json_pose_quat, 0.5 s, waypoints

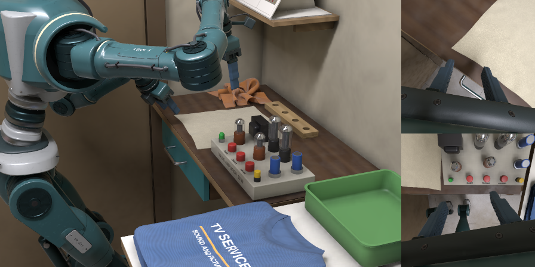R 425 -234 1053, 17 2 -99, 10 -99 0, 73. L 418 115 853, 58 19 -79, 29 -96 -1, 48. Base. Camera -286 -1537 1567, 40 82 -41, 90 -44 -1
{"right": {"position": [0.425, -0.234, 1.053], "rotation": [0.004, -0.995, -0.051, -0.083], "gripper": 0.073}, "left": {"position": [0.418, 0.115, 0.853], "rotation": [0.052, -0.936, -0.139, -0.320], "gripper": 0.048}, "base": [0.000, 0.000, 0.000]}

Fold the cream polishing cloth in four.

{"right": {"position": [0.503, -0.156, 1.003], "rotation": [0.007, -0.987, -0.028, -0.155], "gripper": 0.057}, "left": {"position": [0.491, 0.107, 0.858], "rotation": [0.035, -0.941, -0.080, -0.327]}}
